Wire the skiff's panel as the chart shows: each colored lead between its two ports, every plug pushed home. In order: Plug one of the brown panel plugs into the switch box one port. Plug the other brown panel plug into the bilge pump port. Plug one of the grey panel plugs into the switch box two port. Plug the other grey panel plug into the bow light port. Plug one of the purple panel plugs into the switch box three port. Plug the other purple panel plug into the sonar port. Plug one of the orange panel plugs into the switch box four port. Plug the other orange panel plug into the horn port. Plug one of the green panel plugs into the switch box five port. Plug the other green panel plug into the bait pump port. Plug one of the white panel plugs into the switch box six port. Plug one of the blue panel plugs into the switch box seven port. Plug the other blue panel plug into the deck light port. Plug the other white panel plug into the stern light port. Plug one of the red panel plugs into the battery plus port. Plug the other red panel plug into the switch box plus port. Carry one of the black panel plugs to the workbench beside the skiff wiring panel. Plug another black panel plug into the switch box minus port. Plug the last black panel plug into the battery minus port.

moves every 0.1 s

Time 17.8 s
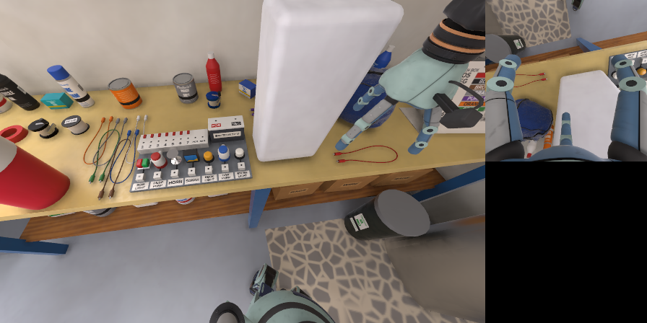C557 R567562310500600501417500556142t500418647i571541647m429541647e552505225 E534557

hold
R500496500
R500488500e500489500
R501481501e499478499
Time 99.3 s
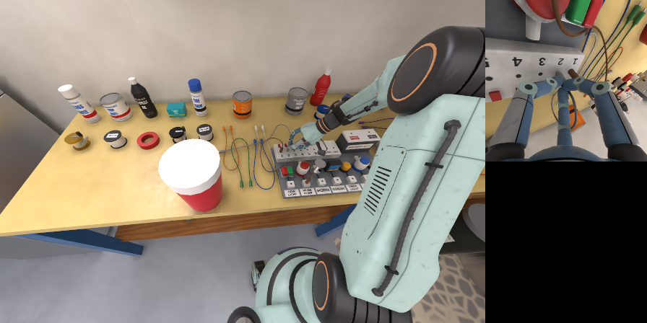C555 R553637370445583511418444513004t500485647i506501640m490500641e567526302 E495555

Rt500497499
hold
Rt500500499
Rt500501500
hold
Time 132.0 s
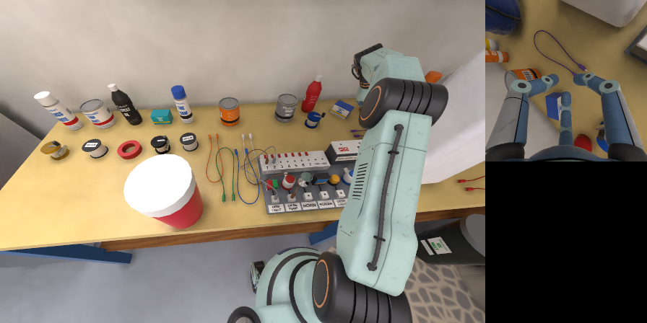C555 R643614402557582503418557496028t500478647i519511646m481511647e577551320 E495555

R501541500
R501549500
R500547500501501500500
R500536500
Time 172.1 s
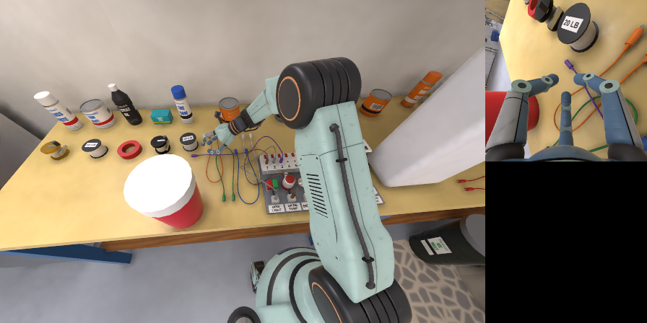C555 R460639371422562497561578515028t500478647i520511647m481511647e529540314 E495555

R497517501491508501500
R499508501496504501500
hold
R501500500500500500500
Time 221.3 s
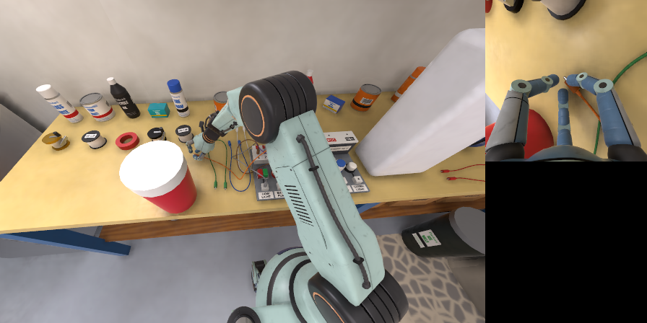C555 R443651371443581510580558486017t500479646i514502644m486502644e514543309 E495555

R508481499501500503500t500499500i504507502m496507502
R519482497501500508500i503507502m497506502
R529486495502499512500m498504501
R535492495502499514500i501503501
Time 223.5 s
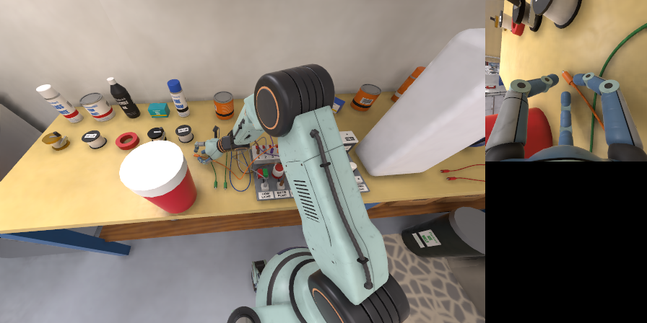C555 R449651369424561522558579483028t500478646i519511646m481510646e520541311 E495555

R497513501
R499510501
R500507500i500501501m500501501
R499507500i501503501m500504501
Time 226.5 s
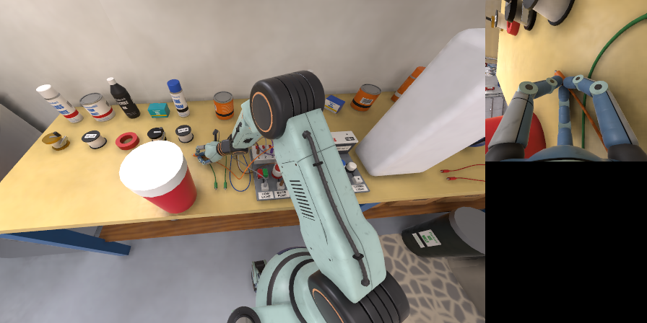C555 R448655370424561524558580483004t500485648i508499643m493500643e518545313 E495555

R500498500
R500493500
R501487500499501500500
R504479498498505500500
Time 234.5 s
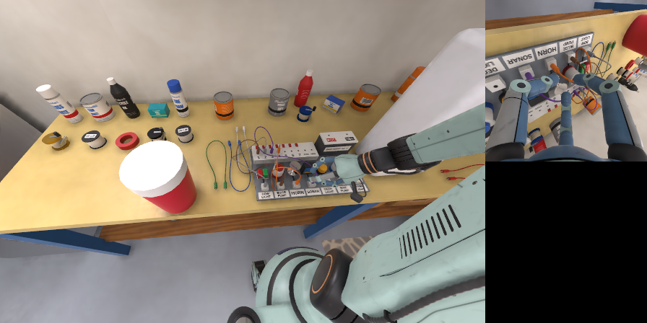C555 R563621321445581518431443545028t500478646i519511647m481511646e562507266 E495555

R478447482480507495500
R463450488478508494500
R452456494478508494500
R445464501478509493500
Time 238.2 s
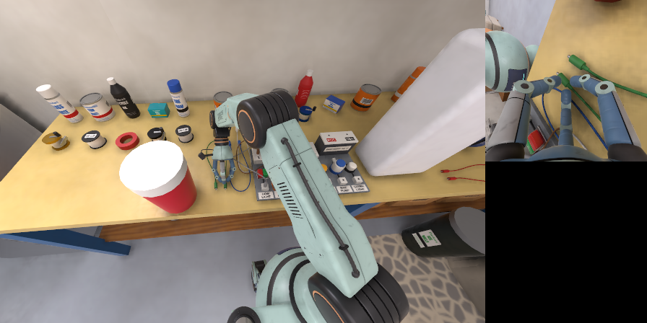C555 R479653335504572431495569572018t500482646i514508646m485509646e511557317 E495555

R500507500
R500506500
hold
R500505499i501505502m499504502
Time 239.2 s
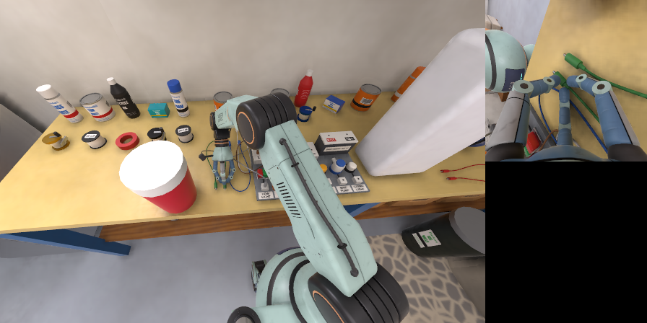C555 R479655335504573431495569572009t500481646i509502644m491502644e511558318 E495555

Ri491499495m510499494
Rt500500501i492502497
Rt500501501m510501496
Rt500502501i491501496
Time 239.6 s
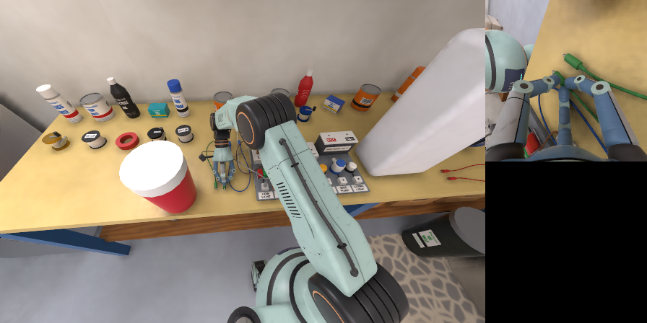C555 R479656335504572431495569572008t500481647i509501643m491501643e511558318 E495555

hold
hold
Rt500499499
Rt500498498i489499494
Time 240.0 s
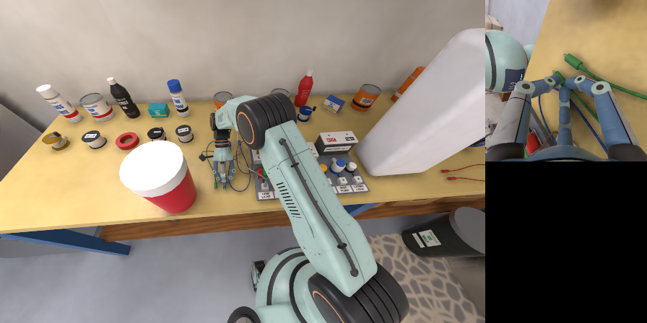C555 R479656335504572431495569572008t500482647i509502643m491501643e511558318 E495555

Rt500498497i488498493
Ri488498494
Rt500501500
Rt500504502i488496494m512497494
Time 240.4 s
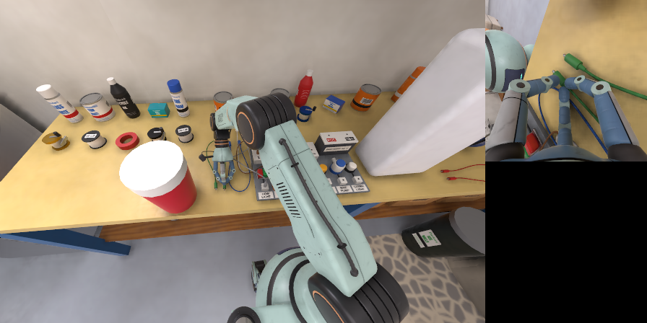C555 R479656335504572431495569572009t500480645i508502643m491501643e511558318 E495555

Rt500505502i484494489m517494489
hold
Rt500506500m516496489
Rt500509499
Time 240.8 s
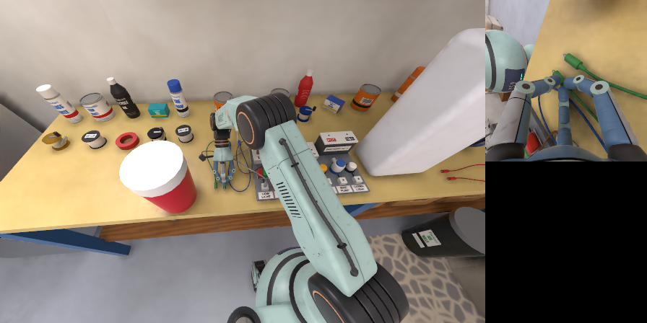C555 R479656335504572431495569572006t500482647i508500642m492500642e511558318 E495555

Rt500511498m515497490
Rt500512496i485497491
hold
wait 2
R500501500
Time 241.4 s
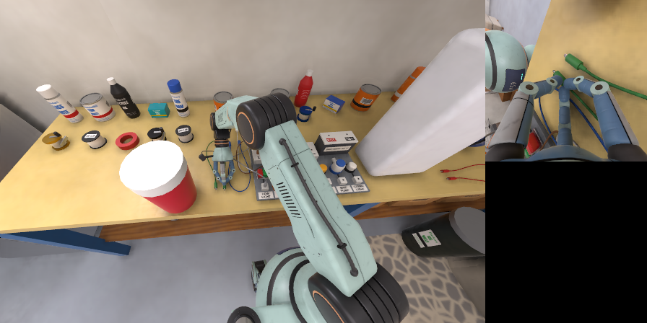C555 R479655335504572431495569572004t500484648i507501642m492500642e511558318 E495555

R500499500
R499495500
R499488499
R500479497502499503500t500496498
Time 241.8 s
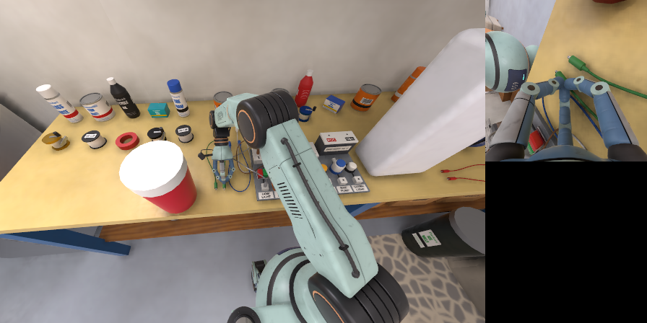C555 R479652335504573431495569572002t500488647i507501643m492501642e512556317 E495555

R502469494503497507500t500492498
R507458489505495511500t500490497
R512451487507493515500t500492499i486497491
R519445486509491518500t500499501m515498491
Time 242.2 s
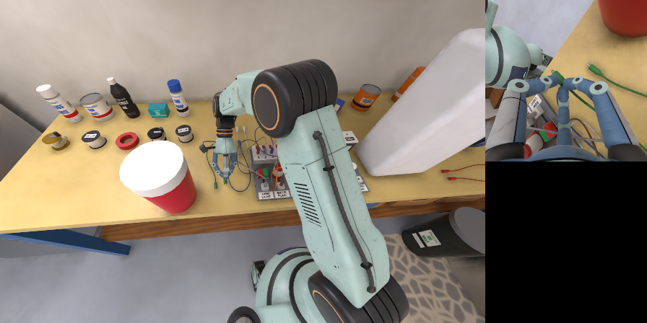C555 R483633330495579439476559577008t500478644i506499642m492499642e519538308 E495555

R526444487511490519500t500505502
R532445491512490519500
R537448496512489518500
R542453502513488517500
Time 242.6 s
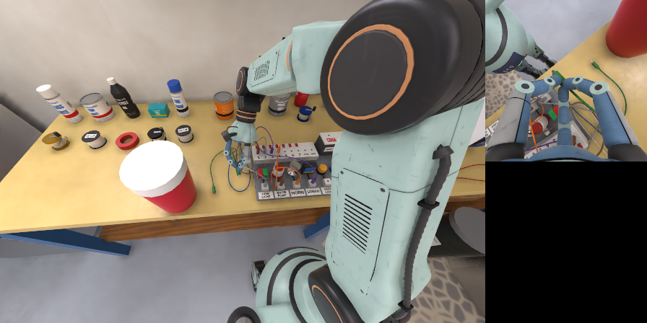C555 R497610328480586453450533580005t500482647i506499642m492499642e535517288 E495555

R546458507514488517500t500505500
R550465513514488516500t500508499
R553473518515488515500t500510498
R554483523516488514500t500511497
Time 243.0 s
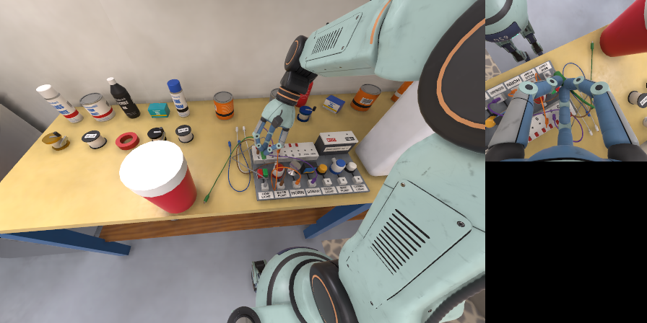C555 R518596334465588469432500574003t500485648i507501642m492501642e547509274 E495555

R554492527517488513500t500510496m515496490
R551504532518488512500t500507495i486495490m515495490
R549515536519488511500
R542527537520488510500
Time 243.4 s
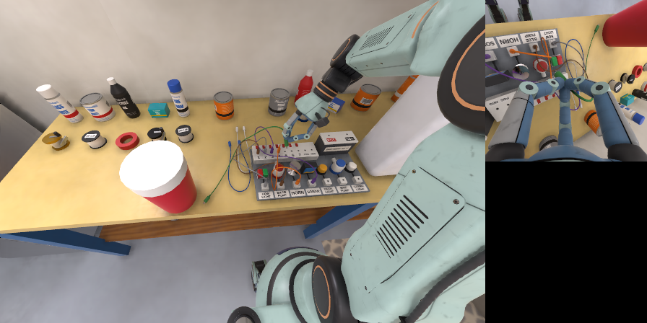C555 R540599348454587485423469556002t500488645i507502642m492502642e554510277 E495555

R534536537521488509500
R525545535521489508500
R518550533521490508500
R511549528520491506500
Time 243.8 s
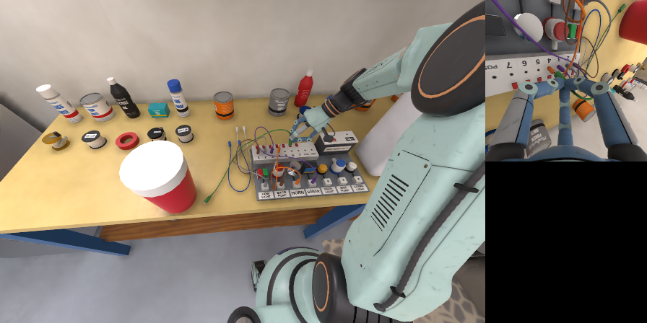C555 R549618363443582503422445530002t500488645i507501642m492502642e562517290 E495555

R505543522517492505500
R501532515513495503500
R500521509508497502500
R500510504504499501500
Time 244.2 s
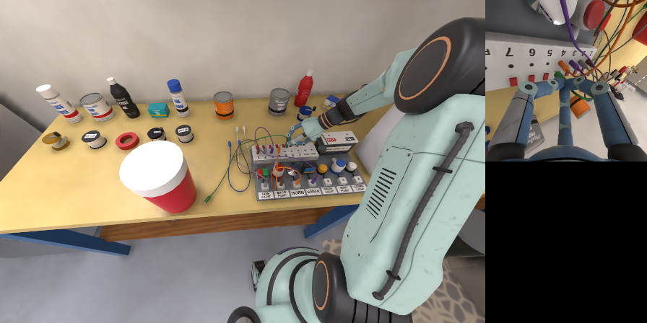C555 R550630369439579511423438514001t500488645i507501642m492502642e566524299 E495555

R500504502
hold
hold
hold
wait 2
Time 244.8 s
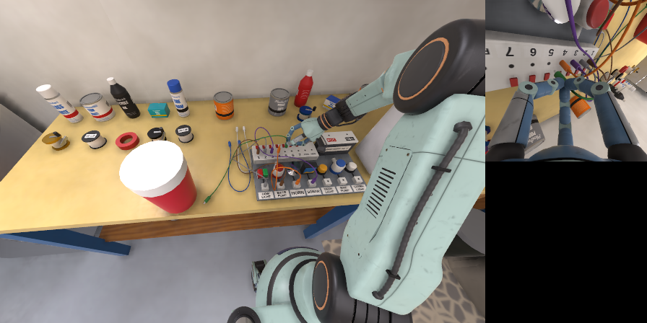C555 R550630369439579512423438514001t500488645i507501642m492502642e566524299 E495555

R502505498501500503500
R504510497502500506500
R506513497502500508500
R505513498502500509500
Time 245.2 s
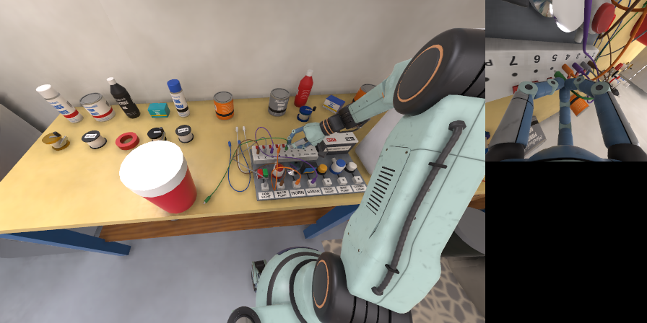C555 R551634368433573514429431512001t500488645i507501642m492502642e570527302 E495555

R502509499502500506500
R499505501
R498503502
R498502502
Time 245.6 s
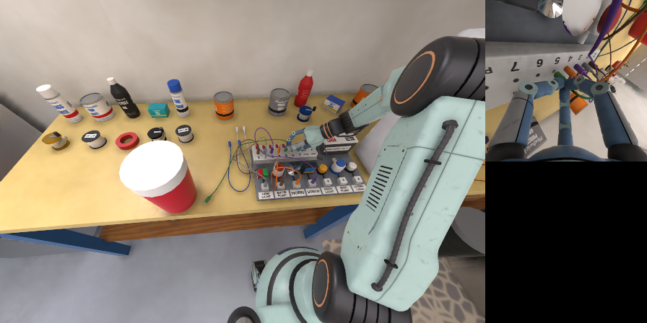C555 R551636369430570515431429511001t500488645i507502642m492502642e572530304 E495555

R499502501
R499503501
R499505501
R499505500
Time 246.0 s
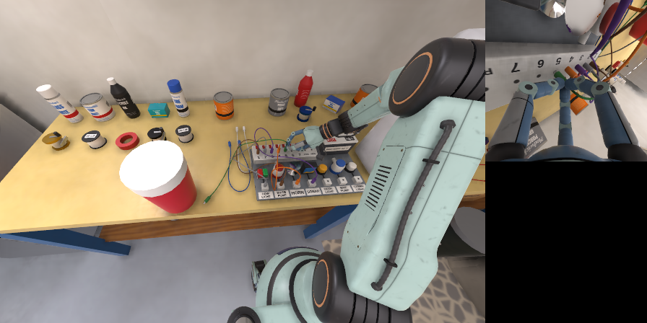C555 R551637369430570515431429511001t500489644i507502642m492502642e572530305 E495555

hold
R499504500
hold
hold
R500505500t500494503
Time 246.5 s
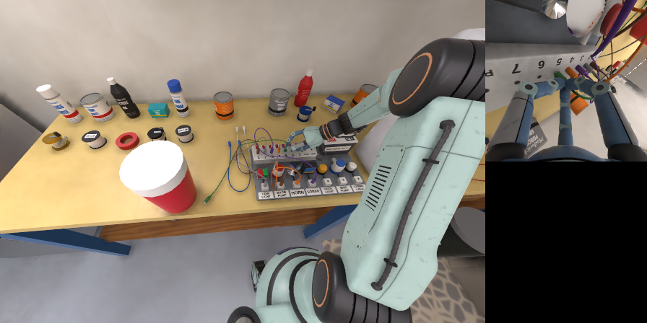C555 R551638369430570515431428511001t500489644i507502642m492502642e572530305 E495555

R500507501t500490505
R500509501t500487506
R500510500
R499508500t500501499
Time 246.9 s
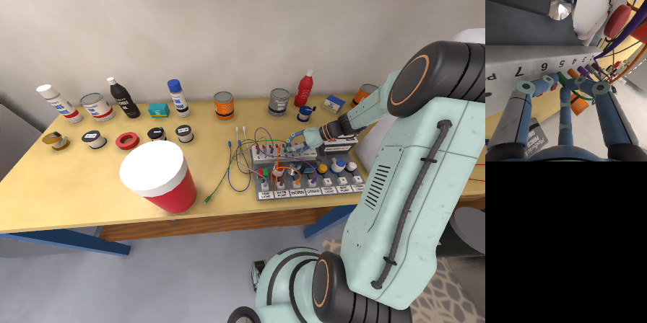C555 R552639369430570515431428511010t500477650i507503642m492503642e573531306 E495555

R499506500t500506497
R499506500499500500500
hold
hold
Rt500495500i506504503m495505503
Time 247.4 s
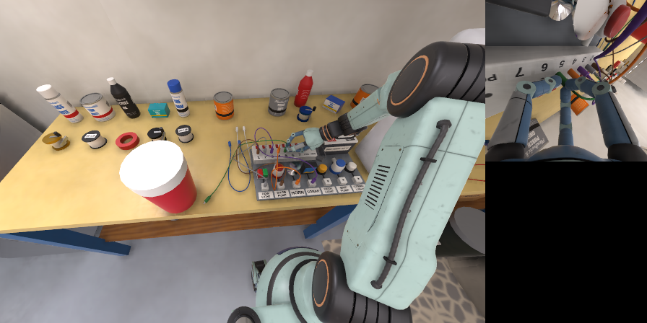C555 R552639369429569515432428512006t500483647i507503642m492503642e573532306 E495555

Rt500495499i516510505m485510505
Ri518511506m483511506
R498502501i513508504m484510505
Ri502501501m496502501
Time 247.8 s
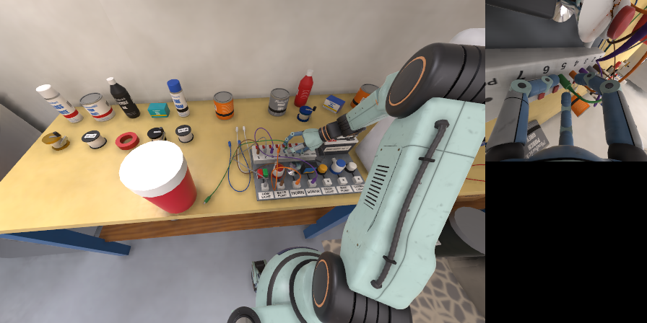C555 R551640369430570514431428512033t500479646i522513647m477513648e573532306 E495555

R500499500i497498499m503498499
R500498500
R500498500
R501497499
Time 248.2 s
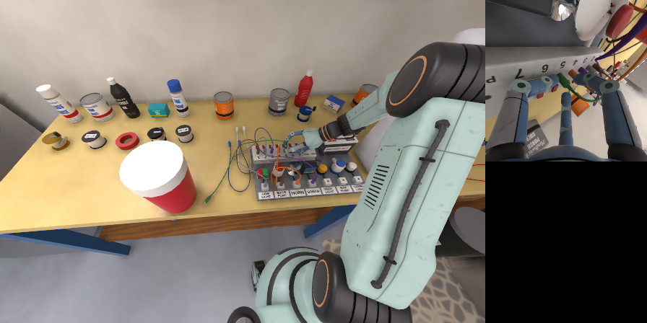C555 R551640369430570514431428512029t500478646i520511647m480512647e573532306 E495555

R503495499m501499500
R506491499
R510484498
R514476497498501500500
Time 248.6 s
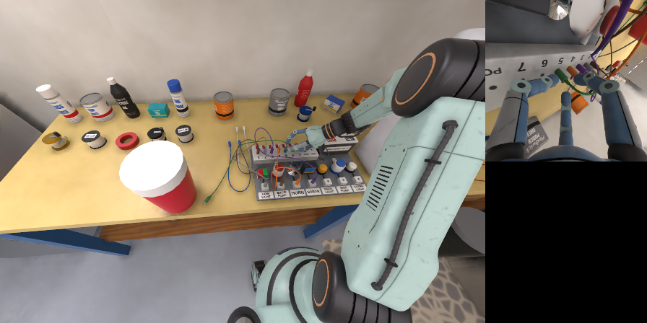C555 R554635368430570515431428512028t500478646i519511647m481511647e573530303 E495555

R514466496493503500500
R509457496488505500500
R498449494482508500500
R487445493476511500500
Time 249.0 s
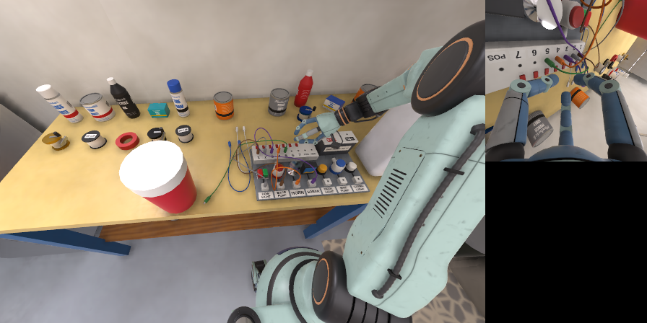C555 R557617366431572508433432530028t500478646i519511647m481511647e571523296 E495555

R475448490473512499500
R465453486472513498500
R456461482472514497500
R450470480472514496500
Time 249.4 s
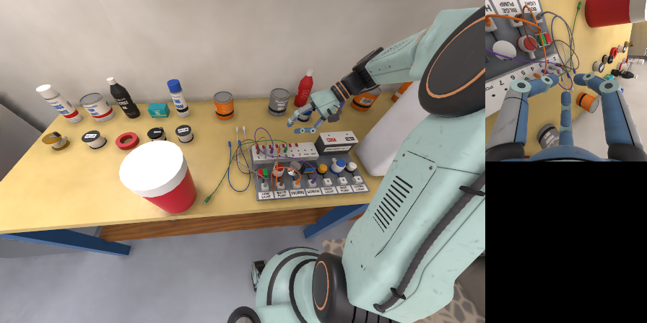C555 R543597360433574492441454567028t500478646i519511647m481511647e562516288 E495555

R446482478473513495500
R443491477473514494500
R441500476473514492500
R441508476473514491500
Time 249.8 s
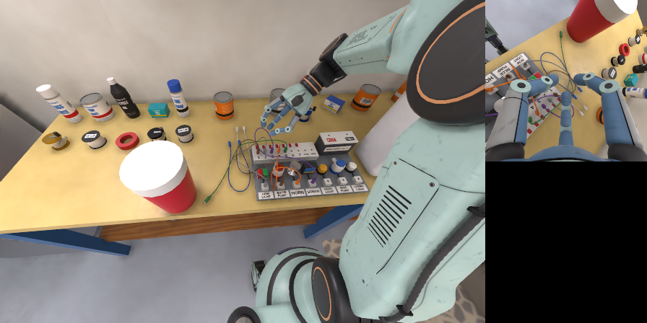C555 R519592349438574476455491589028t500478646i519511647m481511647e552513284 E495555

R443517477474514491500
R445524478474514489500
R448531479475514488500
R451538481475514487500
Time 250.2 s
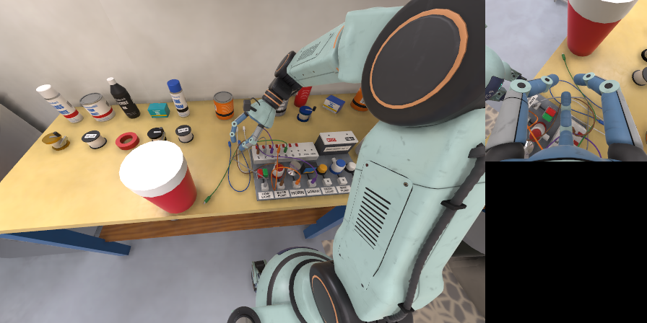C555 R495601339443572460477533592028t500478646i519511647m481511647e544516288 E495555

R457544483476513485500
R461550485477513484500
R468555488478513483500
R475557491478512483500
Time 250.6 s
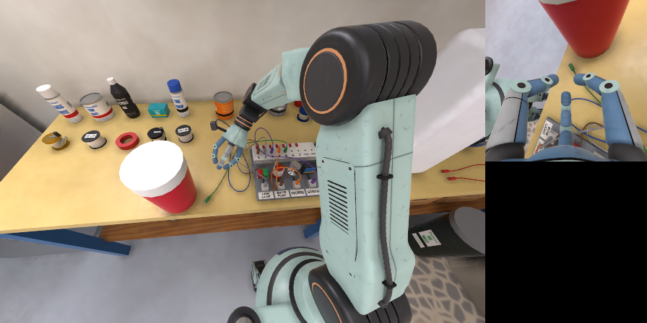C555 R478622332451568445506565575028t500478646i519511647m481511647e532527301 E495555

R482554494481511484500
R488547496485509486500
R494535497489507489500
R497522499494504493500
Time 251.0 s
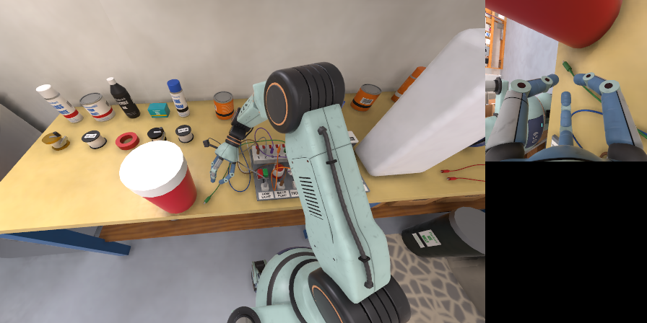C555 R473642330457562435530578555028t500478646i519511647m481511647e524542313 E495555

R499510500498502497500
hold
hold
hold
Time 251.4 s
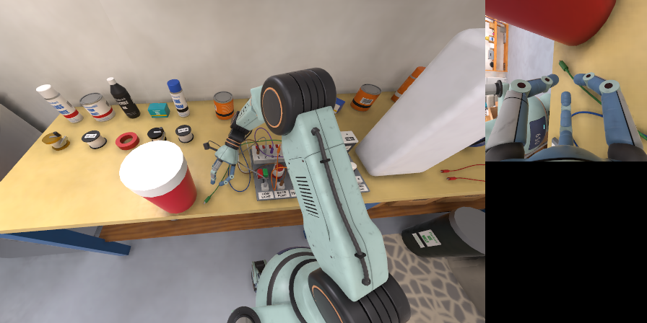C555 R472645330458562434533578553028t500478646i519511647m481511647e523544315 E495555

hold
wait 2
R498502496500501500500
R495504491
R492505486499502500500
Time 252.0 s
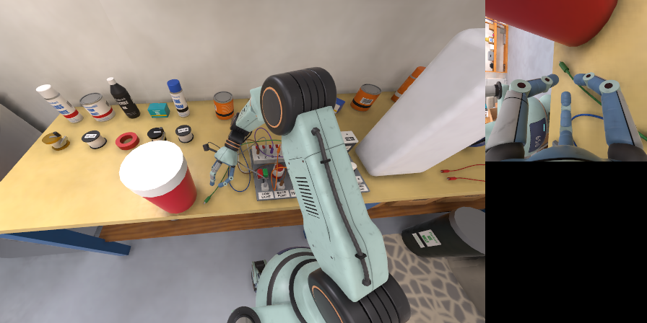C555 R471645328457562435533578553028t500478646i519511647m481511647e522543314 E495555

R489507482499503500500
R489510481
R491512483500502500500
R493514488
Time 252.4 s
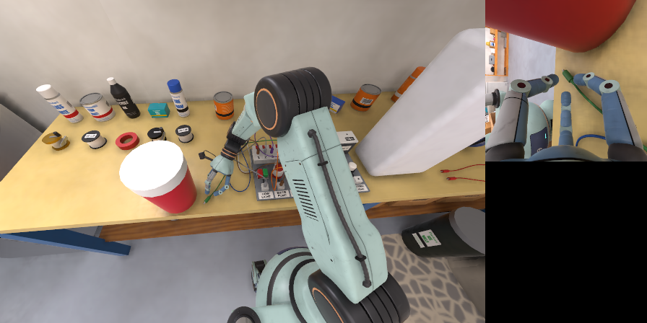C555 R467650320455562436535579551028t500478646i519511647m481511647e520543312 E495555

R496515494
R498513498
R500509500
R500507499
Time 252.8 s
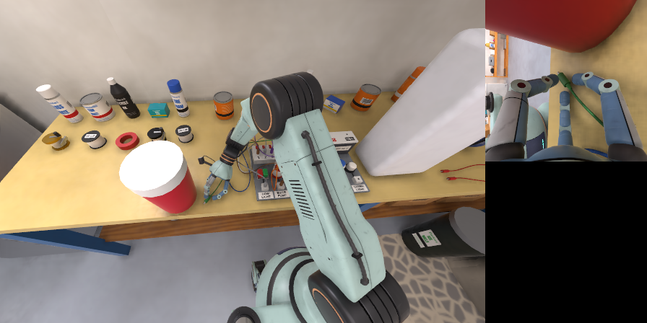C555 R465654319454562436535579550026t500478646i519508646m481507646e518546314 E495555

R500506499i500504501m500504500
R499505499m499506501
Ri501506502
Ri502508503
Rm498508502
R499504498500500500500t500505500i490500501m510500501
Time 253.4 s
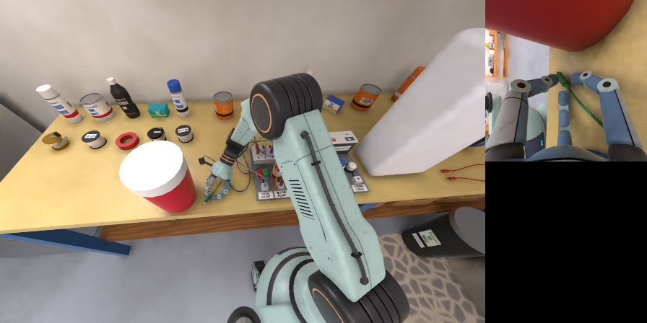C555 R465655319454562436535579550024t500478646i519505645m481505645e518546314 E495555

Ri484497494m515497495
Ri485497494
Ri494500497m506500498
Ri496502500m504504501
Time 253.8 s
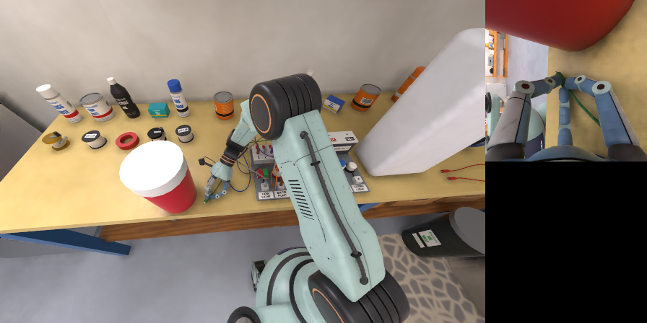C555 R465656319454562436535579550008t500483646i509502642m490502643e518546314 E495555

Ri494502500
hold
hold
Ri492501498
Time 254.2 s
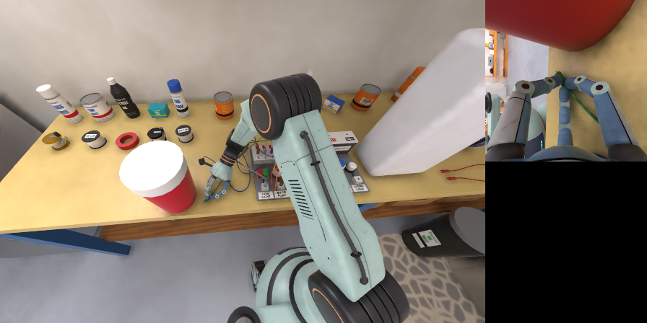C555 R465656319454562436535579550008t500483646i508502644m490502644e518546314 E495555

Ri491500497
Ri490499496
Ri489499496
Rm505504499
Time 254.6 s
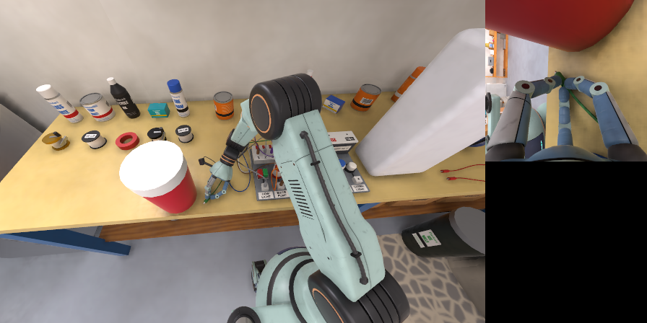C555 R465656319454562436535579550007t500483646i507502644m490502644e518546314 E495555

Rt500502500i489496493m512497494
Ri486494490m517494489
hold
Ri487497492m517496490
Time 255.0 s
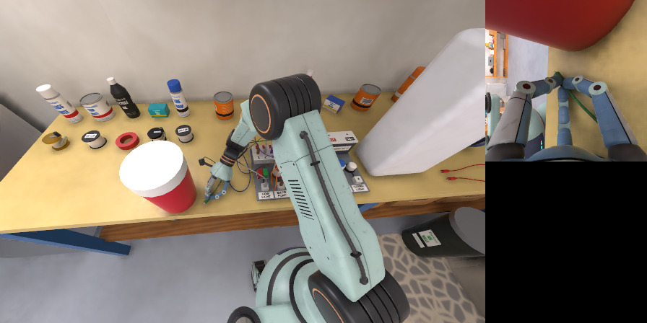C555 R465656319454562436535579550006t500483647i507499643m490500643e518546314 E495555

Rt500503500
Rt500504500
Rt500505499
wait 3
R500499500
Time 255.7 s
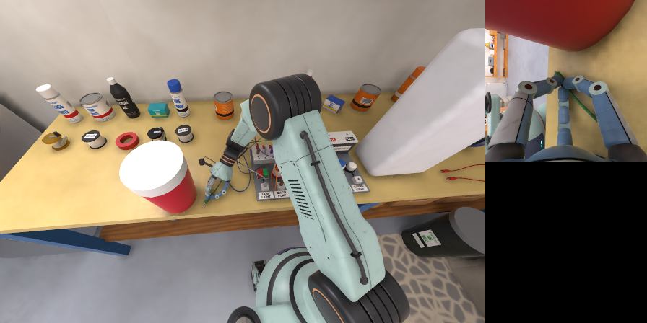C555 R465656319454562436535579550005t500485647i507500643m490500644e518546314 E495555

R500497500
R500493500
R500488501
R502478503502501501500
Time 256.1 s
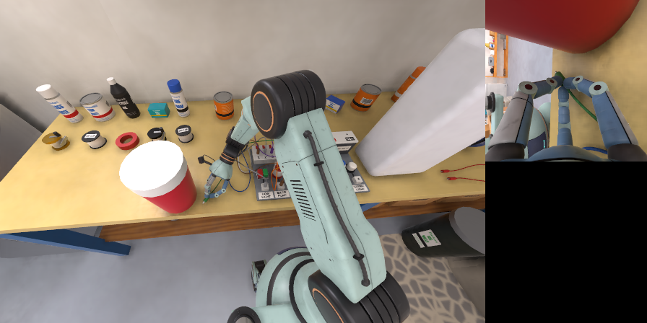C555 R466652319454562436535579551005t500485647i507500643m490500643e519544313 E495555

R504468505505501503500
R506456509509499506500
R508447514514498508500
R511442518519497511500
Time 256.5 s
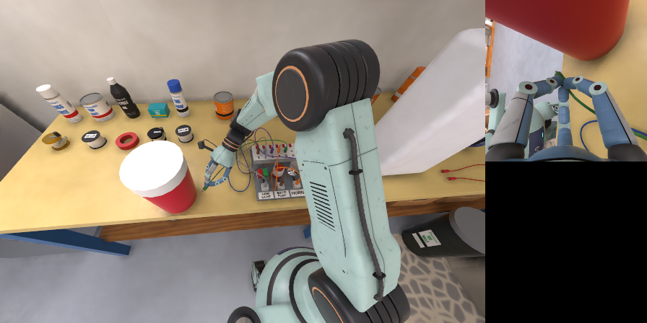C555 R468631324448567447527572564005t500485647i507500643m490500643e526530303 E495555

R514439521523496513500
R517442525526495513500
R519444529527495513500
R521447532528495511500
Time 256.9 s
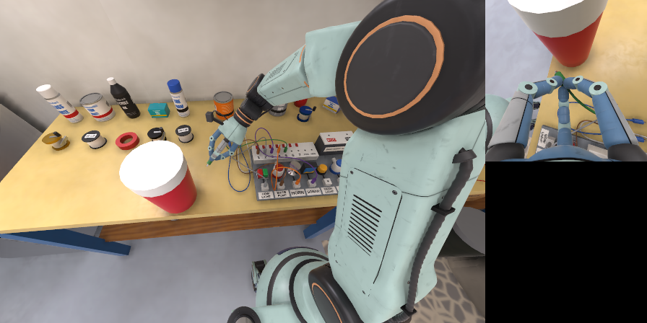C555 R476606336437572471510544589005t500485647i507500643m491500643e538515286 E495555

R522450534528496509500
R524451537528496507500
R525453539528496505500
R526455540528496503500
